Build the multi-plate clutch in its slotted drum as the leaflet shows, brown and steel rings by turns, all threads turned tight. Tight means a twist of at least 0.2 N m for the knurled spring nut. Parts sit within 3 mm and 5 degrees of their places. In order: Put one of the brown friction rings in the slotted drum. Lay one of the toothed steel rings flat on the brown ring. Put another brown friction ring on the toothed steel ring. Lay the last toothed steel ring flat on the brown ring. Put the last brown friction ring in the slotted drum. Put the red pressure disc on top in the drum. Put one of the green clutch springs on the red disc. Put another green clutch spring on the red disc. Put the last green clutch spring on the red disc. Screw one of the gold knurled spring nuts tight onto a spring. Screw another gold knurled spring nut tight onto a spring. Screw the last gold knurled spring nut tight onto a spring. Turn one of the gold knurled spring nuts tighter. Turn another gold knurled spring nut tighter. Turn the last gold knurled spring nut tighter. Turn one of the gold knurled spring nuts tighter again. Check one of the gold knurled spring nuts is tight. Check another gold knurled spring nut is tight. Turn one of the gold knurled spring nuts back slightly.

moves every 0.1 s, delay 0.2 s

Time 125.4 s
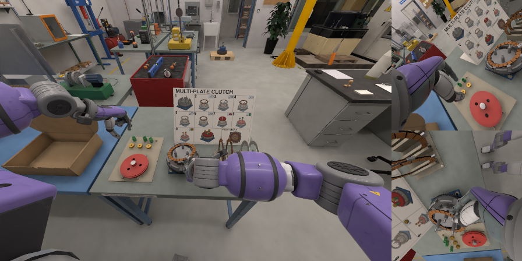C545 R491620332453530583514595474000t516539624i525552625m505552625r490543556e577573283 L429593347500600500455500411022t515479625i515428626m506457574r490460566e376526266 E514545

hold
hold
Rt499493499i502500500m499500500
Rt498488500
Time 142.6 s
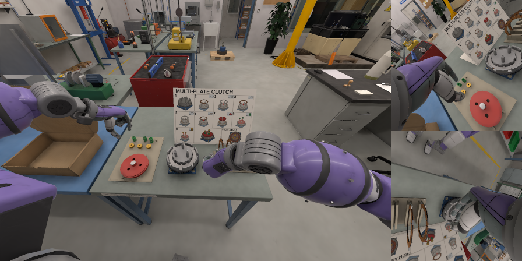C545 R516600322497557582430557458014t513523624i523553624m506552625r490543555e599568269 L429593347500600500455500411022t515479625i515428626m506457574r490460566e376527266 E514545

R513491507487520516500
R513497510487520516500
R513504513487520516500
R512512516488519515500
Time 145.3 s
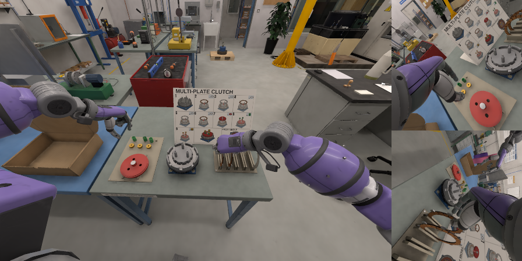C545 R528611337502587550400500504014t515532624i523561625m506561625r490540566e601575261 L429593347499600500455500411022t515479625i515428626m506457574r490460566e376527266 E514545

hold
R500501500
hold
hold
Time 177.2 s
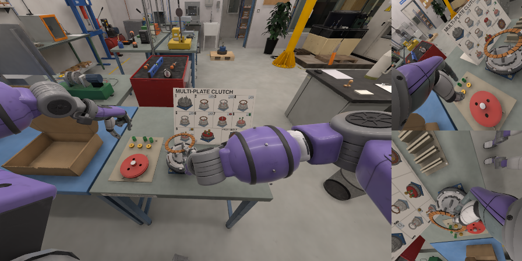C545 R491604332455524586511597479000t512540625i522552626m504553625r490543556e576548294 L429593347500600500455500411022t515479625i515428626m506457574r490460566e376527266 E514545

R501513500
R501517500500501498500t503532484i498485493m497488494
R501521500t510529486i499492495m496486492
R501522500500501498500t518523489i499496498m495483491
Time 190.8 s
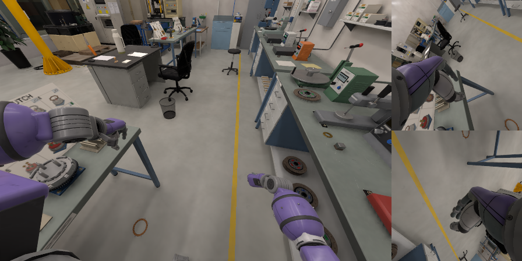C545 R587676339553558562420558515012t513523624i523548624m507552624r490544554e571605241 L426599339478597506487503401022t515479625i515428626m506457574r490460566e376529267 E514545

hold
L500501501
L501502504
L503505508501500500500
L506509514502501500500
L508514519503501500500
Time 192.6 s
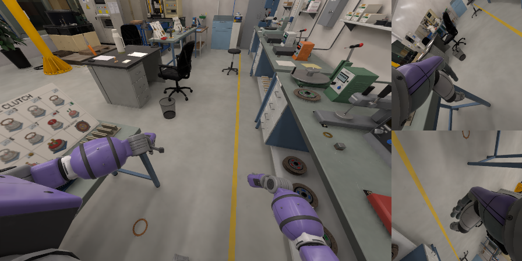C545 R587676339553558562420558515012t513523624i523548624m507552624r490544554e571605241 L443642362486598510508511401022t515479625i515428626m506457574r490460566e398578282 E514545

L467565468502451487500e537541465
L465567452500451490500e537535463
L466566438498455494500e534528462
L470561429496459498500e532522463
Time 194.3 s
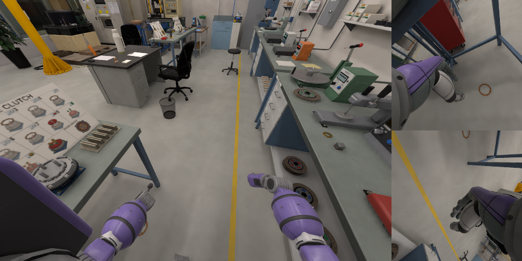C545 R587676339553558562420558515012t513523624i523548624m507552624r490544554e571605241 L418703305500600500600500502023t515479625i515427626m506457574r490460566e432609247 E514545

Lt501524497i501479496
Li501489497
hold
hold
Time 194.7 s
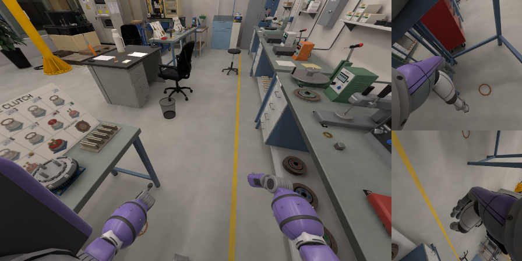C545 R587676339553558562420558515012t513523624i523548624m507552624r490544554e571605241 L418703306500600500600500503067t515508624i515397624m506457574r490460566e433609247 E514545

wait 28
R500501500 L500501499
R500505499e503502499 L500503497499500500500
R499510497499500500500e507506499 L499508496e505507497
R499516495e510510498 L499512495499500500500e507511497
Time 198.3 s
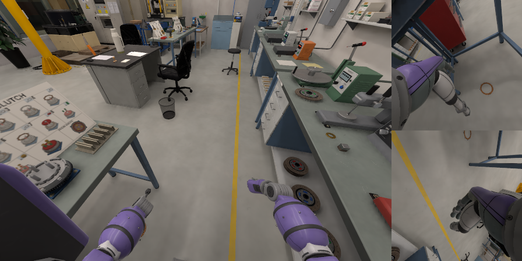C545 R585679331553559560420558514012t513523624i523548624m507552624r490544554e573604235 L416705297499600498600501503072t515512623i515395623m506457574r490460566e433608241 E514545

R500527501e510523502 L500528502e508524502
R501523502e509523501 L500524502e506524500
R501520501e509523499 L500521501e504523497
R500519501e508523499 L500520501e504524496
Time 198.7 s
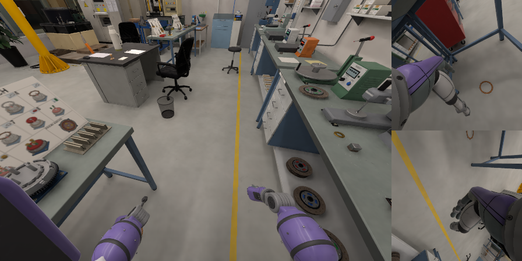C545 R583680323553559560420558514012t513523624i523548624m507552624r490544554e575603227 L414705289499600498600501503072t515512623i515395623m506457574r490460566e434608233 E514545

R500520501e508523499 L501521501e505524497
R500520501e507522500 L501521502e504523498
R501522501e506522500 L500522502e504523499
R501521501e506522500 L500522501e504523498
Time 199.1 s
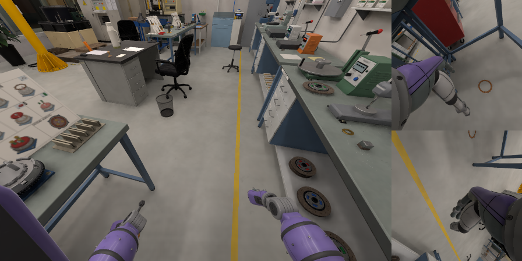C545 R582677318553559561420558514012t513523624i523548624m507552624r490544554e577602222 L413703284499600498600501503072t515512623i515395623m506457574r490460566e435607227 E514545

R500521501e505522500 L501522501e505523498
R500519501e505521500 L500520502501500500500e504522498
R500520502501500500500e505520501 L500521501e505521499
R500521501e505519501 L500521501e505521499
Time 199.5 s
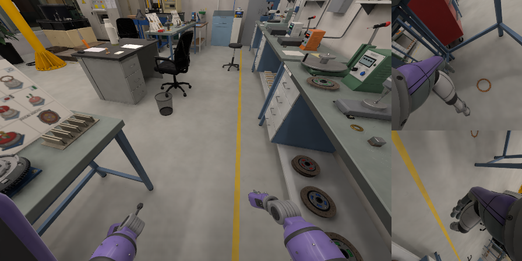C545 R581676315553559561420558514012t513523624i523548624m507552624r490544554e579601218 L412702282499600498600501503072t515512623i515395623m506457574r490460566e436606224 E514545

R500520501e505519500 L501520501e504521500
R500520501e505519501 L501521501e504521500
R500522500e504519501 L500523501e505521501
R500522500e504519501 L500522501e505521500
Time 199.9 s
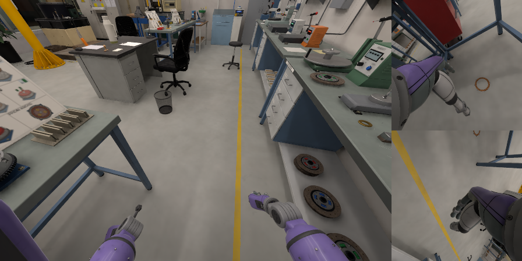C545 R581675314553559561420558514012t513523624i523548624m507552624r490544554e580600217 L412701280499600499600501503072t515512623i515395623m506457574r490460566e437606221 E514545

R501520501e504519501 L500521501e505520500
R500521501e504519501 L500521500e505521500
R500523500e504519502 L500523500e506521501
R500523500e504519502 L500522501e505521501
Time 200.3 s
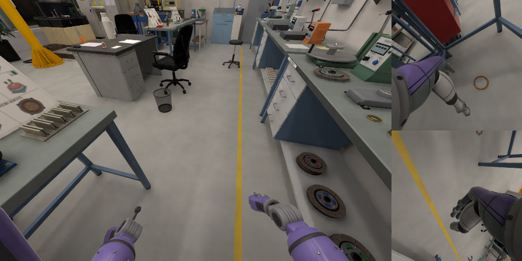C545 R580675312553559561420558514012t513523624i523548624m507552624r490544554e581599215 L411701278499600499600501503072t515512623i515395623m506457574r490460566e439606220 E514545

R501521501e504518502 L501522501501500499500e505520501
R500520501501499500500e504518502 L500521501e506520501
R500521500e505518502 L500521500500500500500e506520501
R500521500e505518502 L500521501e506520502
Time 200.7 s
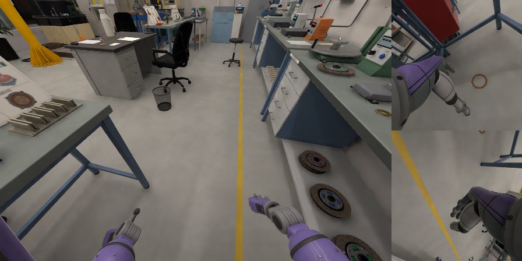C545 R580675310553558561420558514012t513523624i523548624m507552624r490544554e583598214 L411702277500600499600500503072t515512623i515395623m506457574r490460566e440605219 E514545

R500520501e505518503 L500521501e507520501
R500519501e506518503 L500520501e508521500
R500516501e508518501 L501516501e508520497
R500512500e507513501 L500512501501500500500e507516497
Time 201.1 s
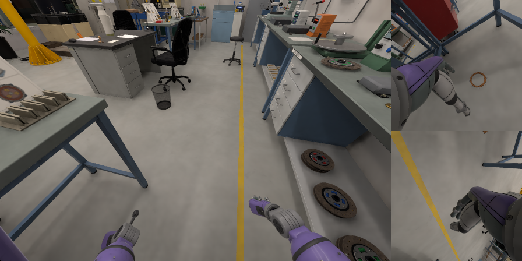C545 R579675308553558562420558514012t513523624i523548624m507552624r490544554e584597213 L410702275500600499600500503072t515512623i515395623m506457574r490460566e443605217 E514545

R500507501e506507502 L500508500e508510499
R501503501e505501503 L500504500e507504501
Re502499502 Le504501501
hold
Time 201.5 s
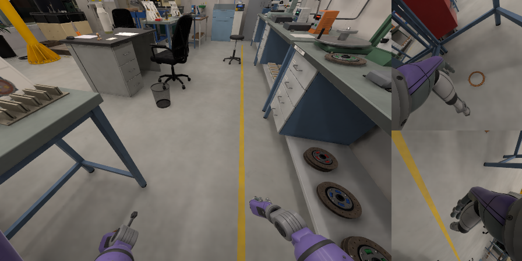C545 R579672307553558562420558514012t513523624i523548624m507552624r490544554e586596212 L410699274500600500600500503072t515512623i515395623m506457574r490460566e445605215 E514545

hold
L500501500
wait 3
R500502500 L500502500
R500507499e504504502 L500506499e491505499
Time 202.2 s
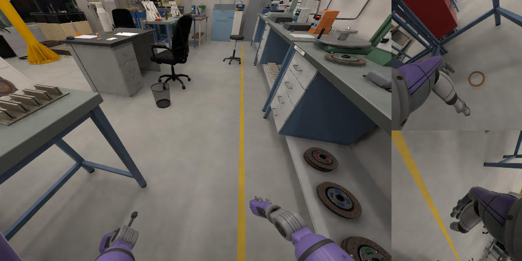C545 R579673307553558562420558514012t513523624i523548624m507552624r490544554e587596212 L410700274500600500600500503072t515512623i515395623m506457574r490460566e446606215 E514545

R499513499e506509503 L500512499e485510498
R500519499e507514503 L499517498e483515499
R500522500e506518504 L500522499e485518502
R500527499e505521505 L500527499499500500500e485521504
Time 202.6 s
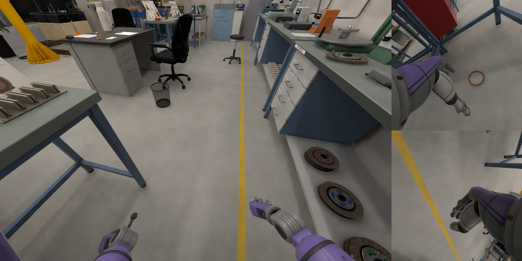C545 R579673306553558562420558514012t513523624i523548624m507552624r490544554e588594212 L410700272500600500600500503072t515512623i515395623m506457574r490460566e443604214 E514545

R500528500e504523504 L500528500e487522505
R500526500e503523503 L500526500e489521504
R500523500e504522503 L500523500e491520502
R499524499e504522502 L499523500e491521502
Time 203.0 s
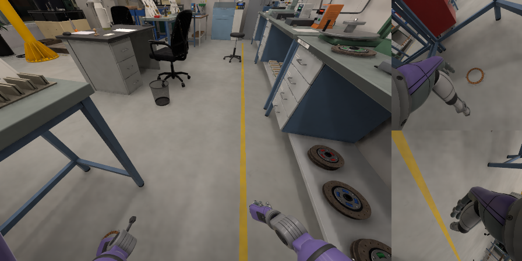C545 R578674303553558562420558514012t513523624i523548624m507552624r490544554e589593211 L409701269500600499600501503072t515512623i515395623m506457574r490460566e437603213 E514545

R500522500e505522502 L500521500e492520500
R500521500e504522502 L500521500e492520501
R501520500e504522501 L500521500e492520501
R500521500e504522502 L500521501e491520502
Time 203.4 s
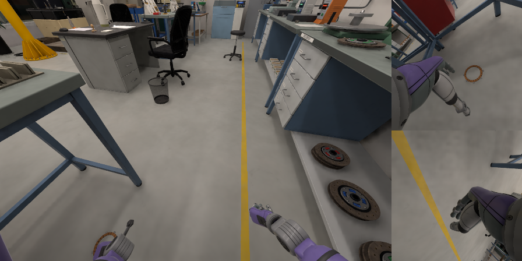C545 R577673299553558562420558514012t513523624i523548624m507552624r490544554e590591208 L408699266500600499600500503072t515512623i515395623m506457574r490460566e432601210 E514545

R500522500e504522502 L500522500e491520503
R500523501e503523503 L500523500e491520504
R500520501e504522502 L500521501e492519503
R500520501e504521502 L500520501e494519502
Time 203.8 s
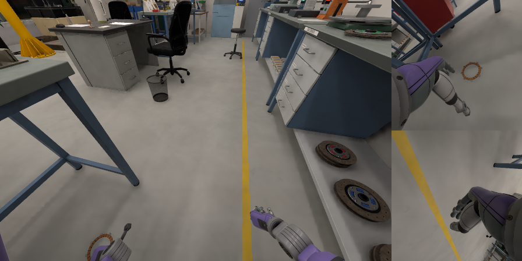C545 R576672296553558562420558514012t513523624i523548624m507552624r490544554e591590205 L407698262500600499600500503072t515512623i515395623m506457574r490460566e428598208 E514545

R501520500e504520502 L501521500e497519502
R500521500e503521502 L500521500e499519501
R500520500e503520502 L500520501e500519501
R500521501e503520502 L500521501e500519502
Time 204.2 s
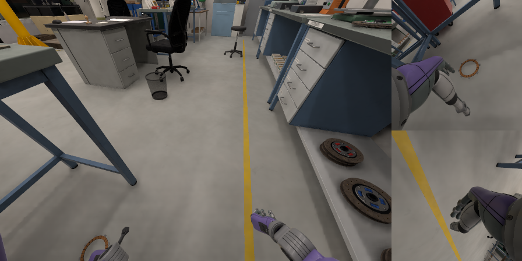C545 R576670293553558562420558514012t513523624i523548624m507552624r490544554e592589203 L407697259500600499600500503072t515512623i515395623m506457574r490460566e425597206 E514545

R500521501e503519503 L500522501501500500500e501519502
R500519501e503518502 L500520501e500518502
R500515500e504515501 L500516500e500515500
R500510500e503509501 L500510500e500510500
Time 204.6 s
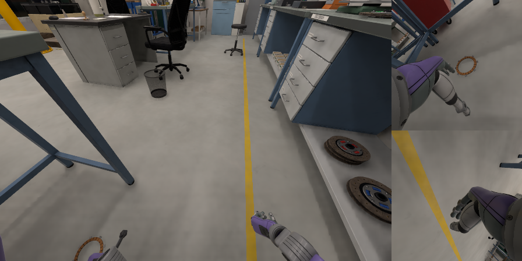C545 R575670291553558562420558514012t513523624i523548624m507552624r490544554e592588201 L406697257500600500600500503072t515512623i515395623m506457574r490460566e424595204 E514545

R500505500e502503502 L500505500
R500502500e501500501 L500502500
hold
hold
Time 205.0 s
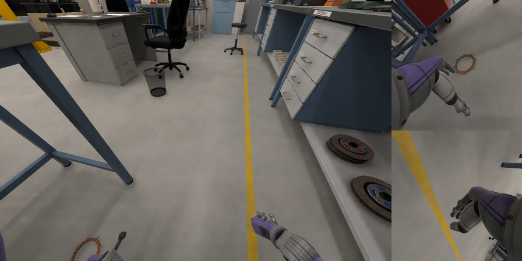C545 R575669290553558562420558514012t513523624i523548624m507552624r490544554e593588201 L406696256500600500600500503072t515512623i515395623m506457574r490460566e424596203 E514545

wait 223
B500503500
B501508500
B503515500
B504522500
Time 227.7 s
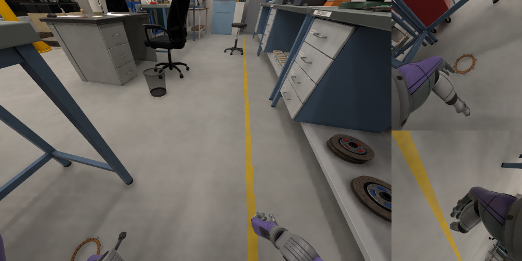C545 R574669290553558562420558514012t513523624i523548624m507552624r490544554e593588201 L406696256500600500600500503072t515512623i515395623m506457574r490460566e424596203 E514545

B505527499
B506531499
B507534500
B507536500
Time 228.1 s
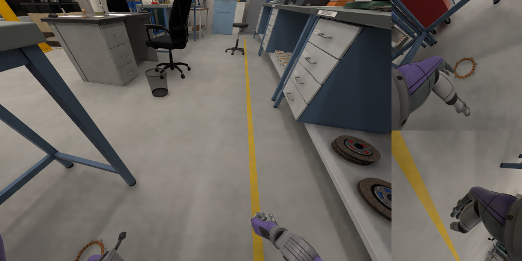C545 R575669290553558562420558514012t513523624i523548624m507552624r490544554e593588201 L406696256500600500600500503072t515512623i515395623m506457574r490460566e424596203 E514545

B507537500
B507537500
B507535500
B506531500
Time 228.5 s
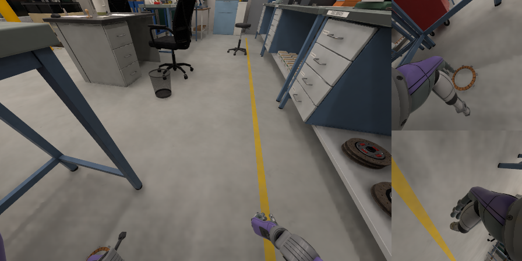C545 R574669290553558562420558514012t513523624i523548624m507552624r490544554e593588201 L406696256500600500600500503072t515512623i515395623m506457574r490460566e424596203 E514545

B505526500
B504521500
B503516500
B502510500
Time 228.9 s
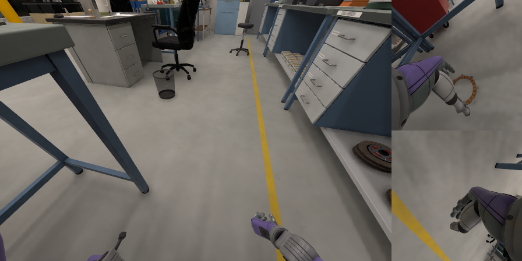C545 R575669290553558562420558514012t513523624i523548624m507552624r490544554e593588201 L406696256500600500600500503072t515512623i515395623m506457574r490460566e424596203 E514545

hold
hold
hold
hold
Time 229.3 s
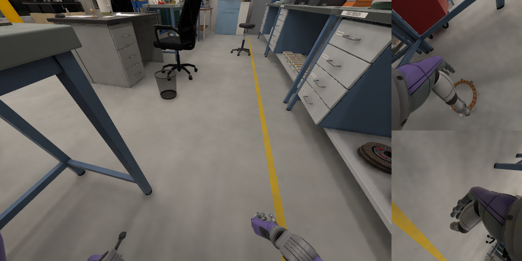C545 R575669290553558562420558514012t513523624i523548624m507552624r490544554e593588201 L406696256500600500600500503072t515512623i515395623m506457574r490460566e424596203 E514545

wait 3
L501502499t500490502i500512502
L503506497t500485501i500517499
L506511494t500485499i500516495e500502505
L507515492t500489493i500513487e497503508
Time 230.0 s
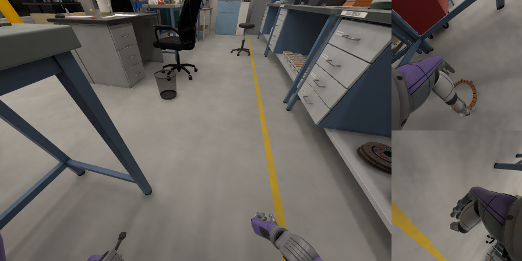C545 R575669290553558562420558514012t513523624i523548624m507552624r490544554e593588201 L406696256500600500600500503068t515510623i515398624m506457574r490460566e424596203 E514545

L508519491t500489486i501511485e502505509
L511522489t500490485i501510489e508507509
L512523488t500490489i501510495e508507511
L511522488t501488495i500506499e506507513
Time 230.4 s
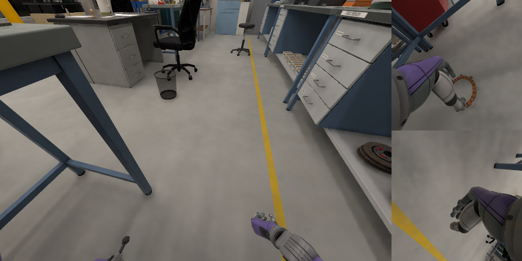C545 R575669290553558562420558514012t513523624i523548624m507552624r490544554e593588201 L408702253500600500600500503037t516491617i516421612m506457574r490460566e425597206 E514545

L509520490i500505500e507507512
L508518491t500500499i500503499e509506510
L506513494t500497498i501508497m500500498r500500498e508505508
L504508495t500501500i500501500m500500501r499500500
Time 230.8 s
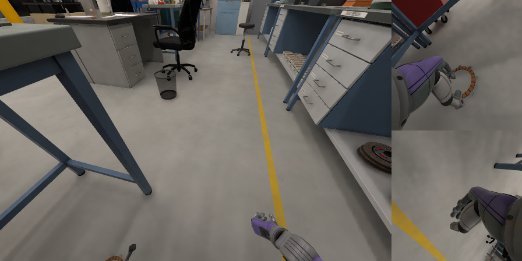C545 R575669290553558562420558514012t513523624i523548624m507552624r490544554e593588201 L413712248500600500600500503019t517477607i517430608m506457574r490460566e428600211 E514545

L502503498t501498500m500500501r500500501
L501501499t500498500i500501501m500500501r500500501
Li500499501
Lt500499500
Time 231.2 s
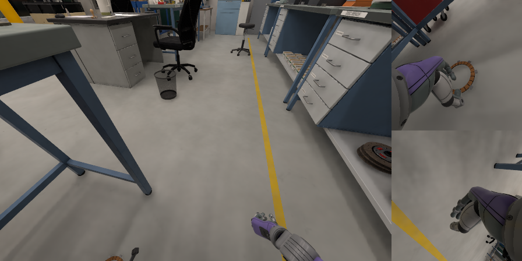C545 R575669290553558562420558514012t513523624i523548624m507552624r490544554e593588201 L415715246500600500600500503017t517477606i517433607m506457574r490460566e430602213 E514545

hold
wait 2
L500502499
L500504499
L500508500
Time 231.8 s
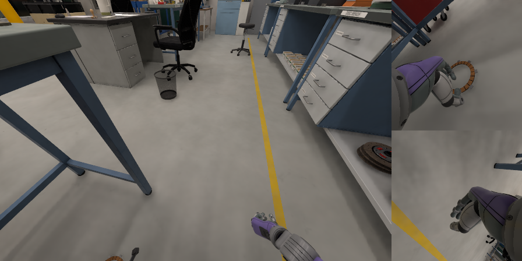C545 R575669290553558562420558514012t513523624i523548624m507552624r490544554e593588201 L415715246500600500600500503015t517474606i517432608m506457574r490460566e431602213 E514545

L500511500
L500513499
L500513499
L499512499
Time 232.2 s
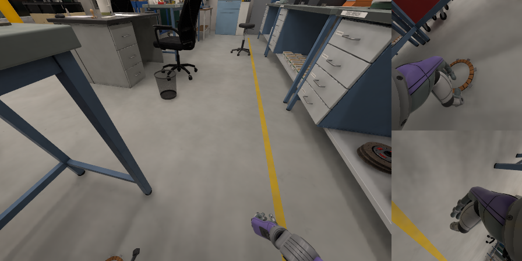C545 R575669290553558562420558514012t513523624i523548624m507552624r490544554e593588201 L415719246500600500600500503015t517474606i517432608m506457574r490460566e432603216 E514545

L500511499
L500509500
L500506500
L500505500
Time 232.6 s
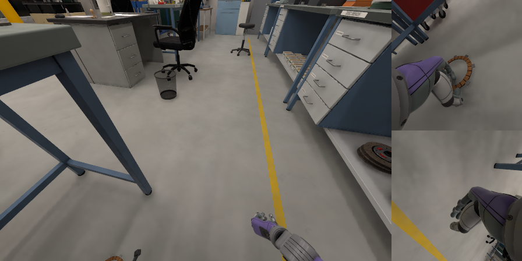C545 R575669290553558562420558514012t513523624i523548624m507552624r490544554e593588201 L415724246500600500600500503015t517474606i517432608m506457574r490460566e436605223 E514545

L500505500
L500504501
hold
hold
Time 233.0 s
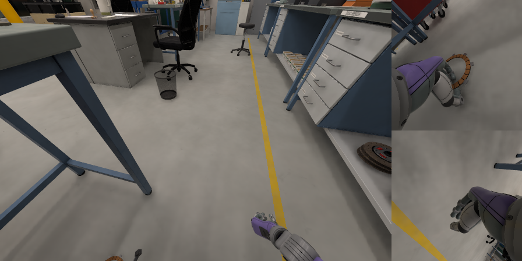C545 R575669290553558562420558514012t513523624i523548624m507552624r490544554e593588201 L414726246500600500600500503015t517474606i517432608m506457574r490460566e439607228 E514545

hold
L500501500
L500502500i499499500
hold
hold
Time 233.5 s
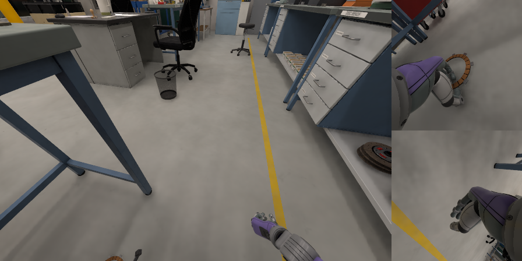C545 R575669290553558562420558514012t513523624i523548624m507552624r490544554e593588201 L414726246500600500600500503015t517474606i517432607m506457574r490460566e440607230 E514545

hold
Lt501496501i500504501
hold
hold
Li500504501
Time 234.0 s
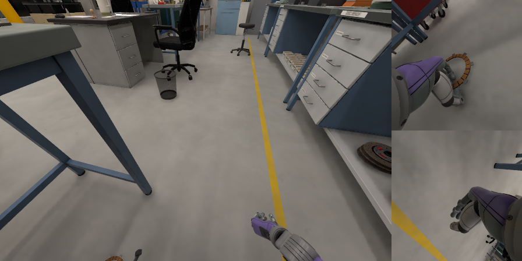C545 R575669290553558562420558514012t513523624i523548624m507552624r490544554e593588201 L414727246500600500600500503014t517474606i517433607m506457574r490460566e440607231 E514545

Lt500496500i500504501
Li500504501
Lt500496500i500504501
L502502500i500504500
